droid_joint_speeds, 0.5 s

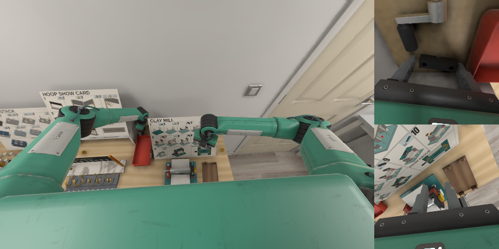R joints 57 37 -88 119 -121 87 108, 424 -114 203, 0 0 -100, -45 -89 0, 32. L joints 69 21 -122 51 -96 54 -60, 675 309 20, 3 25 -97, -98 20 2, 81. Torso joints 908. Base. Camera 130 -5 839, 58 -4 -82, -6 -100 0

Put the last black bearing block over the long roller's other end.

[0.00, 0.00, 0.00, 0.00, 0.00, 0.00, 0.00, 0.71, 0.00, 0.00, -0.01, 0.01, -0.02, 0.00, 0.03, 0.45, 0.000, 0.000, 0.000, 0.000]
